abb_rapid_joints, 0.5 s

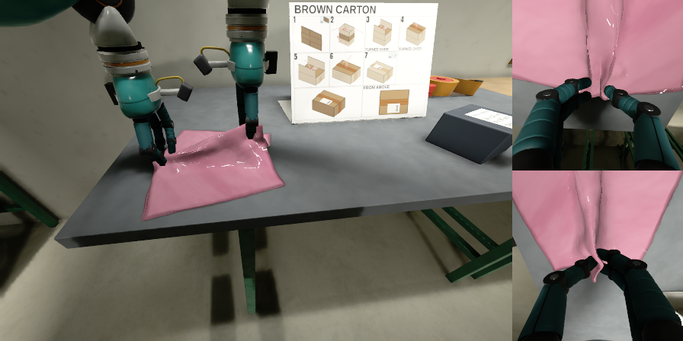R joints 99 32 -94 74 98 -71 60, 521 -38 64, 0 0 -100, 100 2 0, 0, tips 0 -8 145, 12 4 146, -12 5 146. L joints 72 40 -61 83 71 -89 55, 513 139 27, 1 1 -100, -100 -1 -1, 17, tips 0 18 145, 12 -17 147, -12 -16 146. Torso joints 475. Base. Head -7 40. Camera 192 -10 236, 76 -9 -65, -12 -99 0
T_ROB_R: MoveAbsJ [99.0,31.7,-94.2,74.4,98.3,-70.5,60.3], vmax, fine, tool0;
T_ROB_R: g_MoveTo 0.0;
T_ROB_R: Set_thumb [0.0,-7.7,144.6];
T_ROB_R: Set_index [11.5,3.5,146.0];
T_ROB_R: Set_middle [-11.5,4.5,145.8];
T_ROB_L: MoveAbsJ [71.5,40.4,-61.1,83.5,70.9,-88.6,55.0], vmax, fine, tool0;
T_ROB_L: g_MoveTo 17.4;
T_ROB_L: Set_thumb [0.0,18.0,145.2];
T_ROB_L: Set_index [11.5,-16.6,146.7];
T_ROB_L: Set_middle [-11.5,-16.5,146.5];
Set_torso [474.6];
Set_base [0.0,0.0,0.0];
Set_head [-7.1,40.4];

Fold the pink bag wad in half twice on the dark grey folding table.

T_ROB_R: MoveAbsJ [99.1,31.7,-94.2,74.3,98.3,-70.5,60.3], vmax, fine, tool0;
T_ROB_R: Set_thumb [0.0,16.5,130.2];
T_ROB_R: Set_index [11.5,-15.5,135.6];
T_ROB_R: Set_middle [-11.5,-15.0,135.4];
T_ROB_L: MoveAbsJ [70.7,39.7,-61.5,82.4,70.0,-87.4,54.4], vmax, fine, tool0;
T_ROB_L: g_MoveTo 18.1;
T_ROB_L: Set_thumb [0.0,18.5,145.4];
T_ROB_L: Set_index [11.5,-17.4,146.6];
T_ROB_L: Set_middle [-11.5,-16.7,146.2];
Set_base [0.1,-0.2,0.0];
Set_head [-7.0,40.3];
